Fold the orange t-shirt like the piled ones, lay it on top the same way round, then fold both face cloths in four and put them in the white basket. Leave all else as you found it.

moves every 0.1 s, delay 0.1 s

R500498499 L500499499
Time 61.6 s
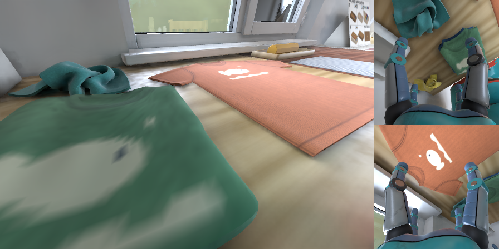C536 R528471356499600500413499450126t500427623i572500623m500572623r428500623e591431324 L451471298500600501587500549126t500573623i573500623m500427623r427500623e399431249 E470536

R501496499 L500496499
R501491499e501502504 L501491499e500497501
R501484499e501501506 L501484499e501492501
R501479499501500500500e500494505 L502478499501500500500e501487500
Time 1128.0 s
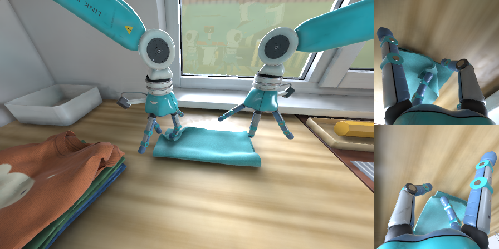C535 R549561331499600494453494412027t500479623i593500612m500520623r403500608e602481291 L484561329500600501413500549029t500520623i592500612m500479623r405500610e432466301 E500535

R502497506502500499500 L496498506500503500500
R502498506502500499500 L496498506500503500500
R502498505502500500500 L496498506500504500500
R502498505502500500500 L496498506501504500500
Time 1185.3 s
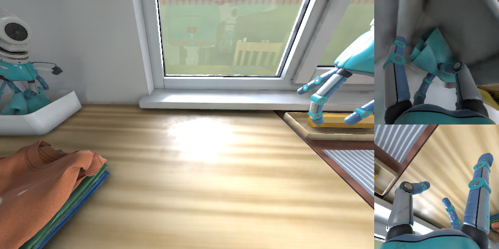C535 R565531300499600501400499504039t500474623i590500614m500526623r404500608e629461270 L364544359455589507589545489007t500511621i576500622m500490620r424500622e387470288 E500535

L497482499502500501500
L496482500502500501500
L494483500503500501500
L494486499503500501500
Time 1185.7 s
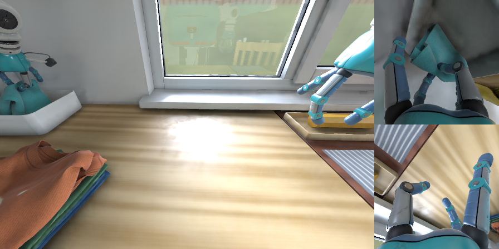C535 R565531300499600501400499504039t500474623i590500614m500526623r404500608e629461270 L362537360454588510588547491007t500510621i576500622m500490620r424500622e385465286 E500535

L492488499502499502500
L491490499502500502500
L488492500
L485493499
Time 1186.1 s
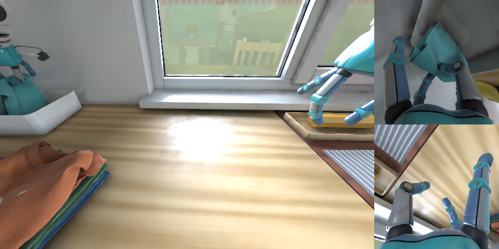C535 R565531300499600501400499504039t500474623i590500614m500526623r404500608e629461270 L358532360452587513587549492007t500510621i576500622m500490620r424500622e382463285 E500535

L484495499501500501500
L483495500
L483497500501500501500
L484498499502500502500
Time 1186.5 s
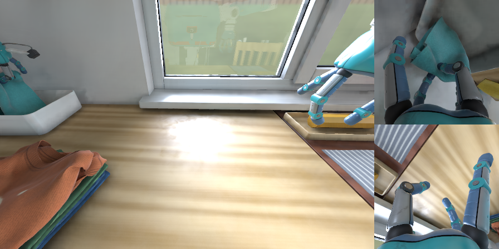C535 R565531300499600501400499504039t500474623i590500614m500526623r404500608e629461270 L351531360451586513586550493007t500510621i576500622m500490620r424500622e381463284 E500535

L486499499502499502500
L487499499501499502500m500521486
L491499499501500502500
L493499499
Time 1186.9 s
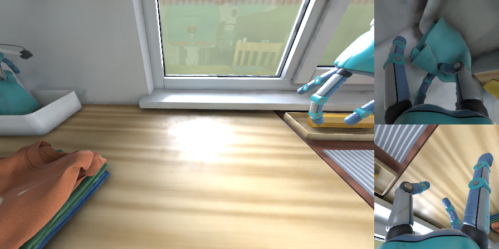C535 R565531300499600501400499504039t500474623i590500614m500526623r404500608e629461270 L345531360449585515585553495008t500510621i576500622m500490620r424500622e381464283 E500535

hold
L499499499
hold
hold
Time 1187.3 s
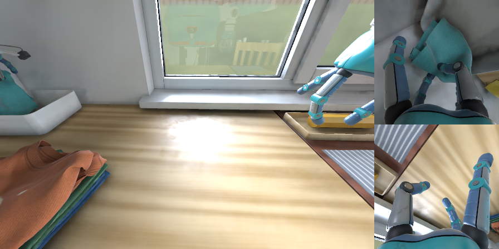C535 R565531300499600501400499504039t500474623i590500614m500526623r404500608e629461270 L344531360448584515585553495008t500510621i576500622m500490620r424500622e380465283 E500535

hold
L501501499
L501504499
L502506499
L503507499500500501500
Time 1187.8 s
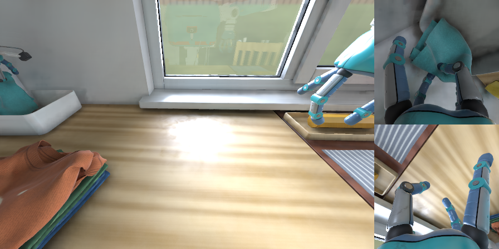C535 R565531300499600501400499504039t500474623i590500614m500526623r404500608e629461270 L344532360448584515585553495008t500510621i576500622m500490620r424500622e380465283 E500535

L507506499
L510505499500500500500
L513502500499500499500
L515501500
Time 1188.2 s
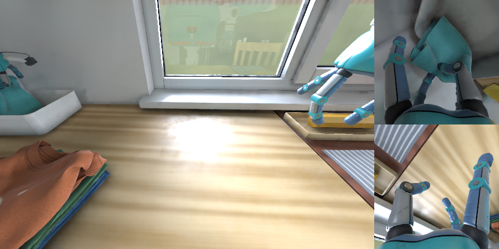C535 R565531300499600501400499504039t500474623i590500614m500526623r404500608e629461270 L347536360448584515584554495008t500510621i576500622m500490620r424500622e381466284 E500535

L516502499499500499500
L514503498499500499500
L514504499498500499500
L513504499498500499500
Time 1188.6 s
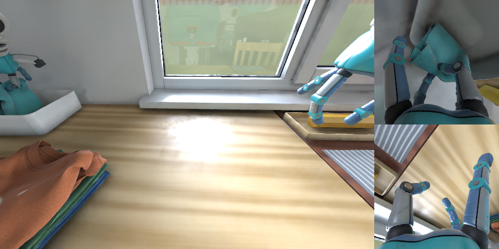C535 R565531300499600501400499504039t500474623i590500614m500526623r404500608e629461270 L353537360449585514585552494007t500510621i576500622m500490620r424500622e382466285 E500535

L513506499498500499500
L512507499498500499500
L511507499497500498500
L511507499497500498500
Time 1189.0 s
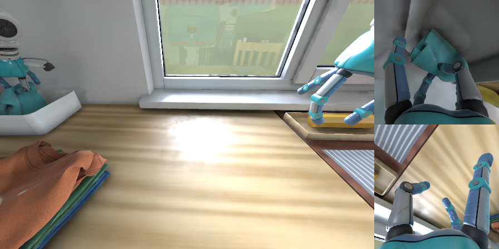C535 R565531300499600501400499504039t500474623i590500614m500526623r404500608e629461270 L359540360450586511586551492007t500510621i576500622m500490620r424500622e384468286 E500535

L510507499497500498500
L508506499
L506504499498500499500
L504503499
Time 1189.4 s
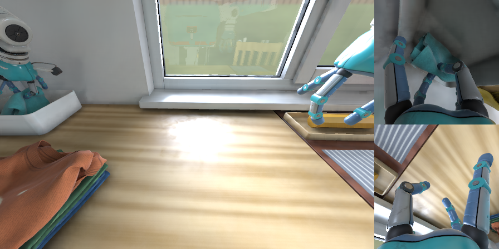C535 R565531300499600501400499504039t500474623i590500614m500526623r404500608e629461270 L363544359453588507587548490007t500511621i576500622m500490620r424500622e387470288 E500535

hold
hold
hold
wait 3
L502498499500500498500t500486492i502500499m500518488r498500499
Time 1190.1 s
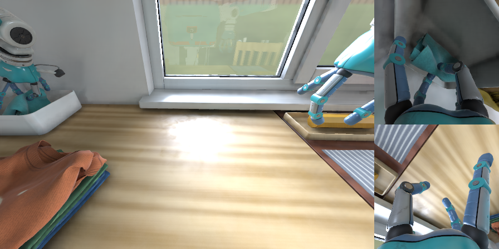C535 R565531300499600501400499504039t500474623i590500614m500526623r404500608e629461270 L364545359453588506587547489007t500511621i576500622m500490620r424500622e388471289 E500535

L504498499499501497500t500495497i510500495m500508495r490500495
L504499499499501497500t500506501i516500490m500494501r486500492
L505499499500500497500t500508502i515500490m500491503r487500492
L505498499500500497500t500511501i512500491m500487503r490500493
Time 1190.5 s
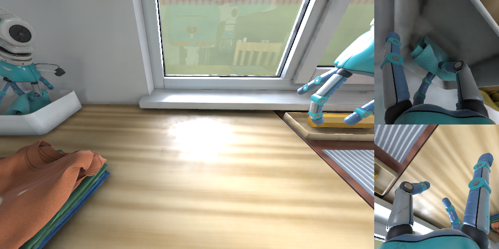C535 R565531300499600501400499504039t500474623i590500614m500526623r404500608e629461270 L366545359457590506589544488015t500515622i587500616m500487621r414500617e388471289 E500535

L504498499500500497500t500509501m500490502r493500494
L504498499500500497500m500493501r495500496
L504498499499500496500t500503500m500496500r497500497
L504498499499500496500t500502500
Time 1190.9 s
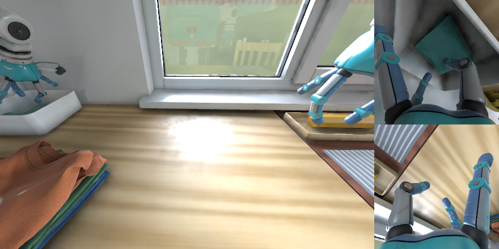C535 R565531300499600501400499504039t500474623i590500614m500526623r404500608e629461270 L368545359461592505591540488036t500525623i596500609m500476623r407500611e387471288 E500535

L504499499500500497500t500503500m500497500r497500497
L505498499500500497500m500497500r498500498
L505497499500500497500t500503500m500496500r498500498
L504497500500500497500
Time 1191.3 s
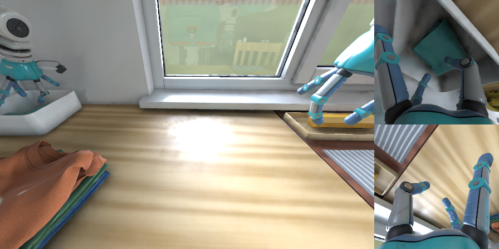C535 R565531300499600501400499504039t500474623i590500614m500526623r404500608e629461270 L370545359466594504593535488042t500528623i596500609m500473623r407500611e387471288 E500535

L504498500500500497500t500503500m500496500r498500498
L504498499499500497500t500503500r498500498
L504497499499500497500r496500496
L503498499500500498500
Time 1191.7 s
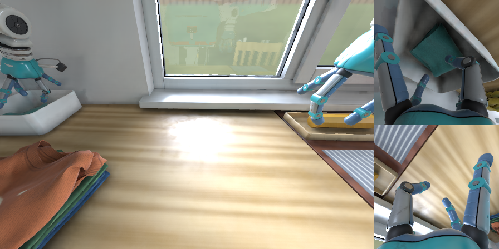C535 R565531300499600501400499504039t500474623i590500614m500526623r404500608e629461270 L372545359470595504594530487049t500531623i596500609m500469623r409500613e387471288 E500535

hold
hold
hold
L501494498500500498500
L503490497500500497500
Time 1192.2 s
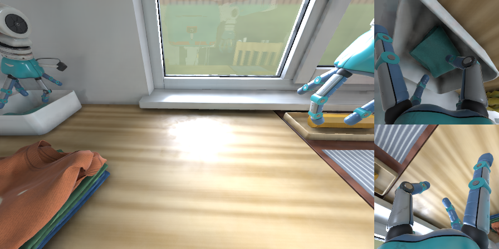C535 R565531300499600501400499504039t500474623i590500614m500526623r404500608e629461270 L372545359471596504595529487051t500532623i596500609m500468623r408500612e387471288 E500535

L503487497500499495500
L503485497499499494500
L502481496499499494500
L500477495499500494500
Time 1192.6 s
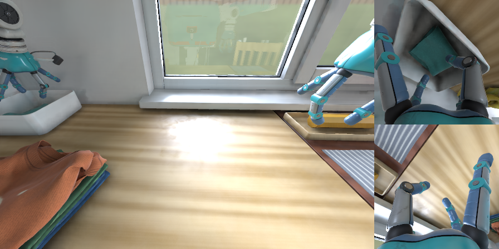C535 R565531300499600501400499504039t500474623i590500614m500526623r404500608e629461270 L374540358478597503597523488051t500532623i596500609m500468623r408500612e385468287 E500535

L499476495500500494500e493486495
L497477495500500494500
L496480496499500495500
L495483497499500496500
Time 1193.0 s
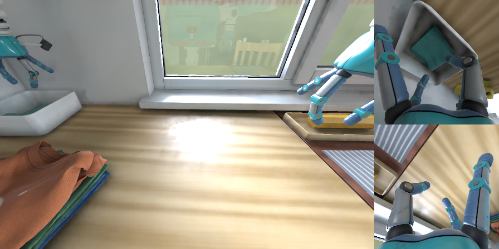C535 R565532300499600501400499504039t500474623i590500614m500526623r404500608e629461270 L374531356486599502598514488051t500532623i596500609m500468623r408500612e382463284 E500535

L495486498500500497500
L496489497500500497500
L498493498
hold
